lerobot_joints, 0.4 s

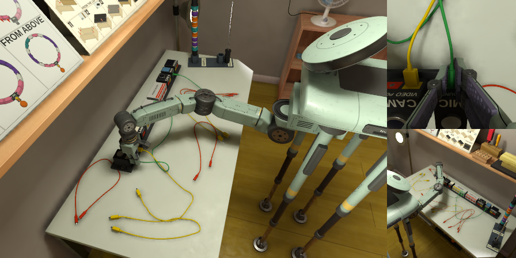R joints 4 99 -86 57 95 -98 48, 827 271 55, 1 0 -100, -8 100 0, 10. Torso joints 582. Base. Camera 363 824 984, 21 -64 -73, -95 -31 -1
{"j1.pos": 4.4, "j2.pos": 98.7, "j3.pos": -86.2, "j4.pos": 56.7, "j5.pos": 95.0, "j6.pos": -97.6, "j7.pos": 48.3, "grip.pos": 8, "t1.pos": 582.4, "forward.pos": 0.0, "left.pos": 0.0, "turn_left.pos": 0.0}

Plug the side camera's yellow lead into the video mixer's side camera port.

{"j1.pos": 4.5, "j2.pos": 98.9, "j3.pos": -86.1, "j4.pos": 57.0, "j5.pos": 95.1, "j6.pos": -97.8, "j7.pos": 48.5, "grip.pos": 21, "t1.pos": 582.5, "forward.pos": 0.0, "left.pos": 0.0, "turn_left.pos": 0.0}
